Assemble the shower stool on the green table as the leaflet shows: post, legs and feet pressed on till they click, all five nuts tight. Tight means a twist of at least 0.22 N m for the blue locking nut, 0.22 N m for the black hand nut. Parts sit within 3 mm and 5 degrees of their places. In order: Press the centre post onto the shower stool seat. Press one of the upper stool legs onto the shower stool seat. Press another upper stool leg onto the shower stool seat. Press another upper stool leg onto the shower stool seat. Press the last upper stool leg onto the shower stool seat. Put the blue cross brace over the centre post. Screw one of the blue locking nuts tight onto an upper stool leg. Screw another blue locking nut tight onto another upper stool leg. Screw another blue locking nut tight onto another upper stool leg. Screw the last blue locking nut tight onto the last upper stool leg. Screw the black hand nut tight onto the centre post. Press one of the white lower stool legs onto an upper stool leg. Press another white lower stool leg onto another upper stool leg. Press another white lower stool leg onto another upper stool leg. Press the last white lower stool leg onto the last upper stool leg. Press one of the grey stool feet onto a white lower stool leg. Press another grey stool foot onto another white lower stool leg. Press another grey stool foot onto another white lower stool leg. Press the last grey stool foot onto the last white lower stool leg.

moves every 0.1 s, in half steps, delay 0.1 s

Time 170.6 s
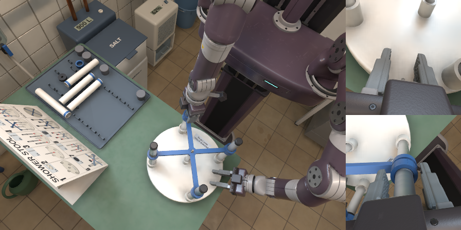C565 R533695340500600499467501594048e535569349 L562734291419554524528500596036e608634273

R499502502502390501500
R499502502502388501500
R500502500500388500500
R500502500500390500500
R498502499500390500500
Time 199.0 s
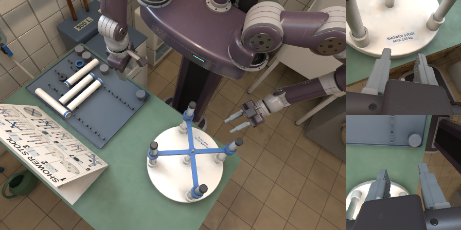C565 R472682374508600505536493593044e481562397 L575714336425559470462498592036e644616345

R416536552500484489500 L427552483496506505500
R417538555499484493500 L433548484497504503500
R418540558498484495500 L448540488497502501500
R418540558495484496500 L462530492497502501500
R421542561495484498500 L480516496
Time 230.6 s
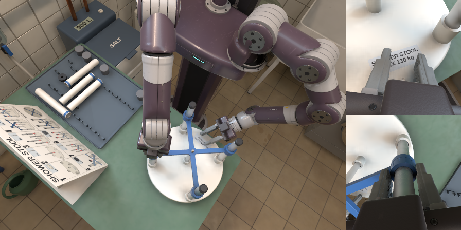C565 R502695304500600499401500516038e499591355 L555734330420553472467500595036e627642328

hold
R497502501500508500500
R497502501500544500490
R498502499500584500500
R498502499500602500500
R497502501500606500500
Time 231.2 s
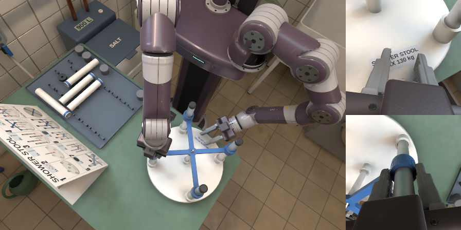C565 R502695304500600499407500536037e499591355 L555734330420553472467500595036e628642328

R497502501500606500500
R497502501500608500500
R497502501500608500500
R497502501500608500500
R497502501500608500500
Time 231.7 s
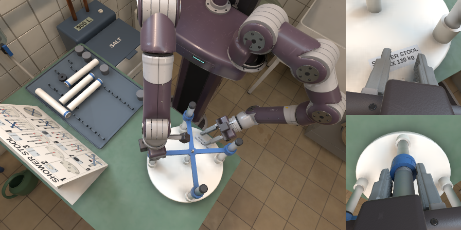C565 R502695304500600499484501599037e499591355 L555734330420553472467500595036e628642328

R497502501500608500500
R497502501500608500500
R497502501500610500500
R498502499498610499500
R498502499500604500500
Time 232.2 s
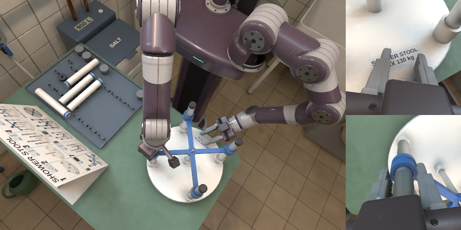C565 R502695304500600499571501570039e499591355 L555734330420553472467500595036e627642328

R498502499500566500490
R500502500500528500490
R498502499500508500490
hold
hold
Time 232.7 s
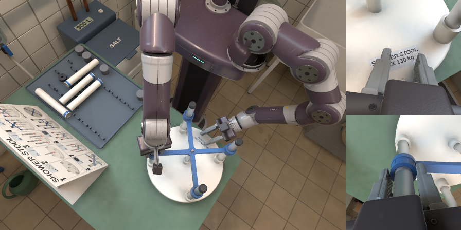C565 R502695304500600499596500529038e499591355 L555734330420553472467500595036e627642328

hold
R500502500500502500512
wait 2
R500502500500502500500
R500488500
R500464500
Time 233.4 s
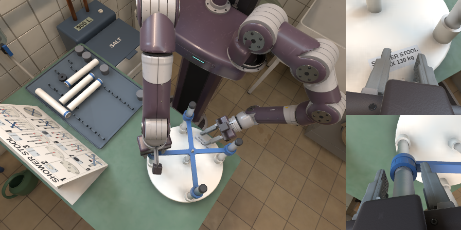C565 R502695304500600499596500529050e499591355 L555734330420553472467500595036e627642328

R498434499
R497414501
R497404501500498500500
R497406501501494498500
R484428512502484496500
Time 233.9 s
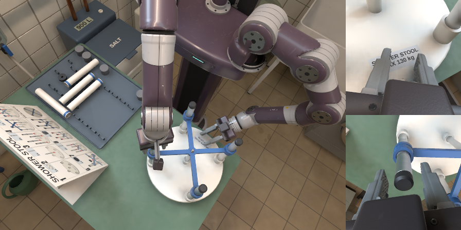C565 R502678304500600498596501529050e499579360 L555734330420553472467500595036e627642328

R458460532502474495500
R432490551503470493500
R419510560503472493500
R414522565504476495500
R416530568503478497500
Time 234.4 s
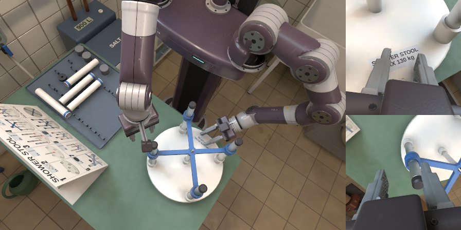C565 R490669313505600500587496548050e491569367 L555734330420553472467500595036e627642328

R418532567503480497500
R418532567503482499500
R418532567504482500500
R417534568503482499500
R417536568503484499500
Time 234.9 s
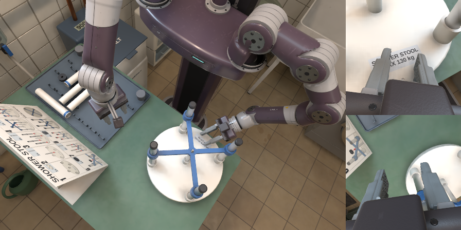C565 R468678330507600504577492564050e478569372 L555734330420553472467500595036e628642328

R419536569503484499500
R421536570502484501500
R421536570500484500500
R421536570500484500500
R423538571499484502500
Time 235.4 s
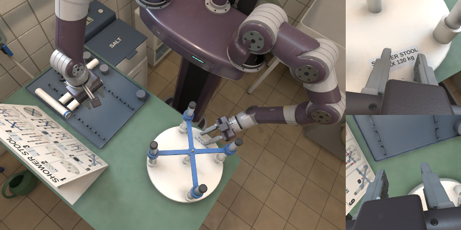C565 R447687348508600506566490574050e463573377 L555734330420553472467500595036e628642328

R425540572499484502500
R425538572499484502500
R426540573499484502500
R428542573498484504500
R428544573498484504500
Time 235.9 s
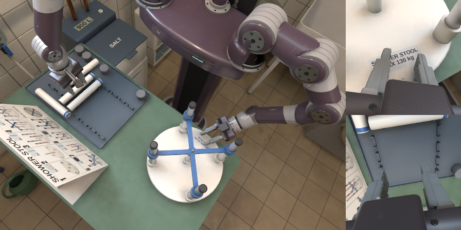C565 R427698367507600506554491583050e448580386 L555734330420553472467500595036e628642328

R428544573498484504500
R431546572497482503500
R434550571496482505500
R434556571498482505500
R437560568497480507500
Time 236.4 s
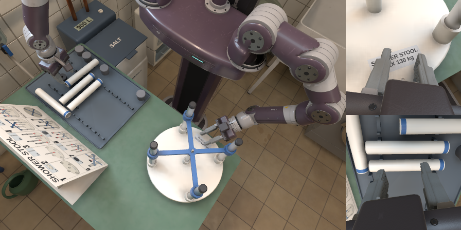C565 R409710386505600504541495591050e435591398 L555734330420553472467500595036e628642328

R445564561495480507500
R453568552495480507500
R465562539497484507500
R478550525498488505500
R488532512500492504500
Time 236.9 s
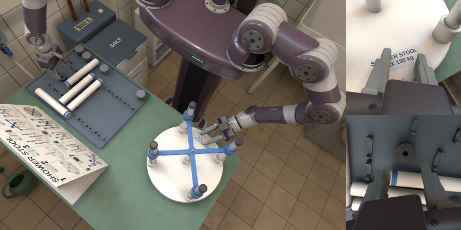C565 R395727401501600500524500597050e426608409 L555734330420553472467500595036e627642328

hold
hold
R501498498499500502500e512506503 Le495502498
hold
hold
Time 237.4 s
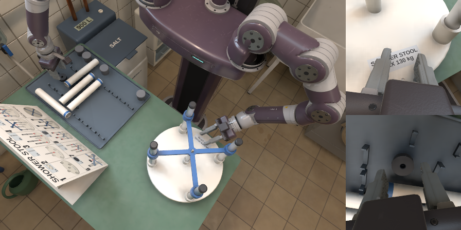C565 R394731403499600500521500598050e426613411 L555734330420553472467500595036e627642328

hold
hold
hold
R503498497
hold
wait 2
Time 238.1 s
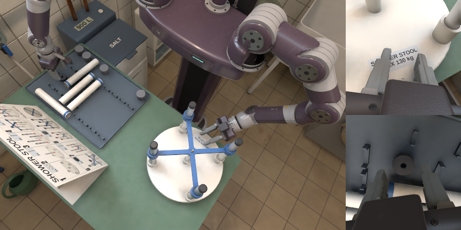C565 R394731403499600500521500598050e427613411 L555734330420553472467500595036e627642328

R501510498
R501522498
R501530498
R500532500
R500526500
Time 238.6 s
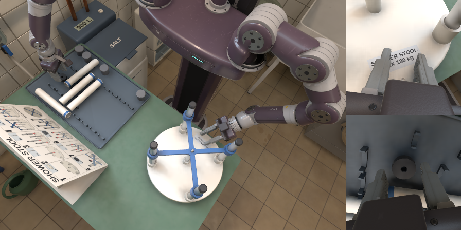C565 R394735403499600500521500598050e427617410 L555734330420553472467500595036e627642328

R500518500
R500508500
hold
hold
R503498499500500500460
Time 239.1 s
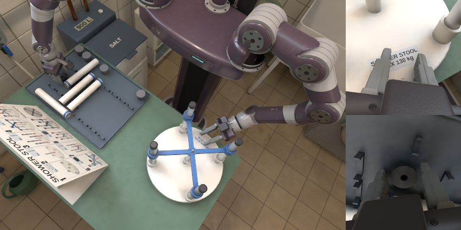C565 R394740403499600500521500598050e427621410 L555734330420553472467500595036e627642328

R503500499500500500460
R501500498500500500460
R500500500500500500490
R500496500500500500490
R500476500500500500490
R503454499500498500500
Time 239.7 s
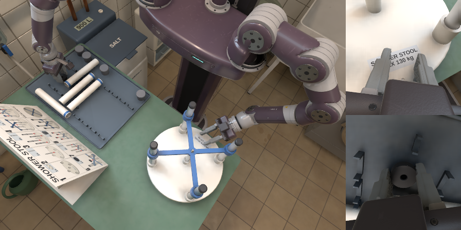C565 R394739403499600500521500598037e427621410 L555734330420553472467500595036e627642328

R510438491502482496500
R521432483502460495500
R538428469502438490500
R554426456503420488500
R567432447501412487500
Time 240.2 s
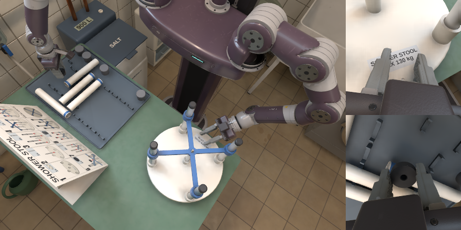C565 R399722398503600501487499599037e429606408 L555734330420553472467500595036e627642328

R575440439502412486500
R579448434502414486500
R581454435499418487500
R584460434499420487500
R584464434499422488500
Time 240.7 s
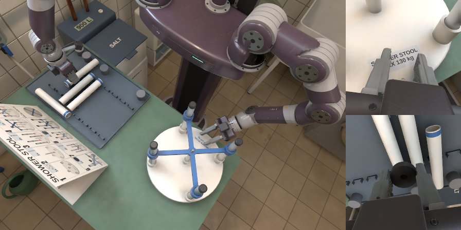C565 R419708382509599508421502562037e439590395 L555734330420553472467500595036e627642328

R586466433497422488500
R586466433497424488500
R586468435499424488500
R587470436496426489500
R589472437496426489500
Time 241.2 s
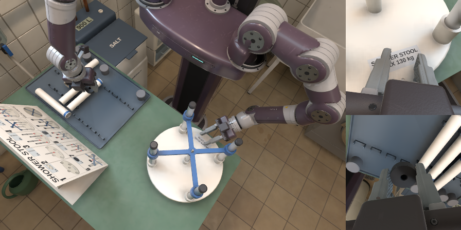C565 R439700366510599514401510503037e455582381 L555734330420553472467500595036e627642328

R589472437496426489500
R588474438496426489500
R590474439496426489500
R590476439496426489500
R590476439493426490500
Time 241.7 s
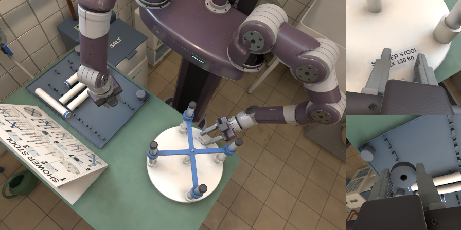C565 R465692348507598517426517435037e473577372 L555734330420553472467500595036e627642328

R592476440493426490500
R593476443493426490500
R593478443493424490500
R593478443493424490500
R595478443493422490500
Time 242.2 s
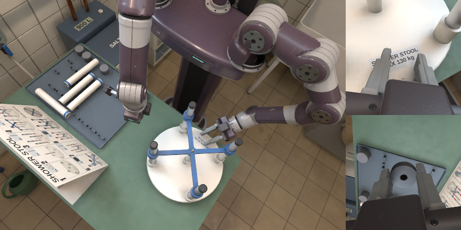C565 R487687334502599516478516404037e490575366 L555734330420553472467500595036e627642328

R595480443492420492500
R595482443491420491500
R596484446491418491500
R595488448491414491500
R593492447491410491500
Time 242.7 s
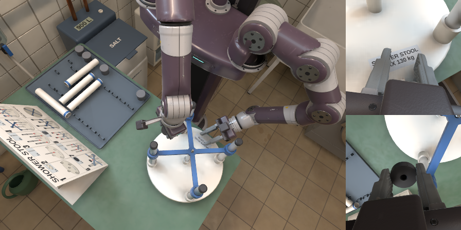C565 R515682318498600509555508417037e506577363 L555734330420553472467500595036e627642328

R585500452491410491500
R575508459492410494500
R558518469492416494500
R540524478493424495500
R522524486495442496500
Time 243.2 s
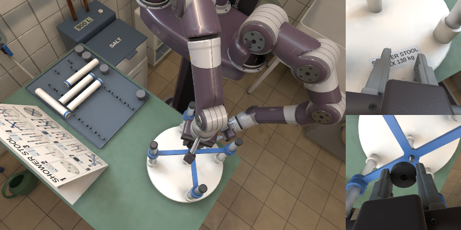C565 R534683308499600502598501481037e517585360 L555734330420553472467500595036e627642328

R510522493497458497500
R503512499496478498500
hold
R500498500
hold
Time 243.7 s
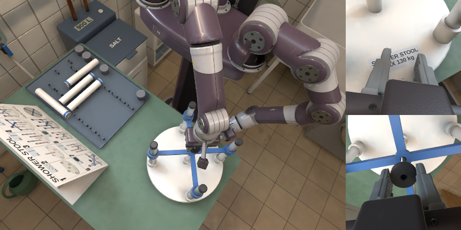C565 R537687306500600499600500507037e519588359 L555734330420553472467500595036e627642328

R500502500
R499512502
R497522501
R497526501
R497526501
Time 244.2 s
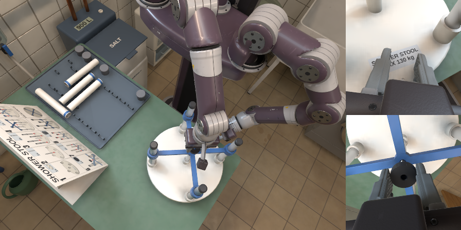C565 R537690306500600499600500506037e519590359 L555734330420553472467500595036e627642328

R498524499
R500524500
R499524502
R500508500501506498500
R500506500501544498500
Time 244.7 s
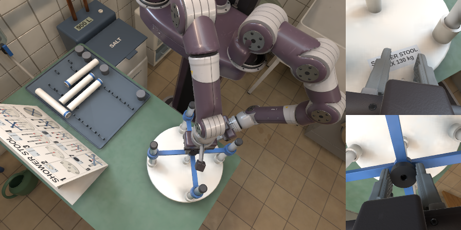C565 R536695306500600499600500506037e520594358 L555734330420553472467500595036e627642328

R500506500501588498500
R500506500501610498500
R500506500500614500500
R500506500498614499500
R500506500498612499500
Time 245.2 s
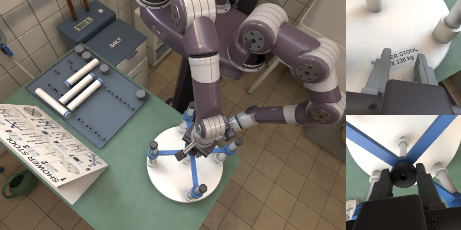C565 R537695306500600499572500430037e519594357 L555734330420553472467500595036e627642328

R500506500501612498500
R500506500501614498500
R500506500498616499500
R500506500498614499500
R500506500501614498500
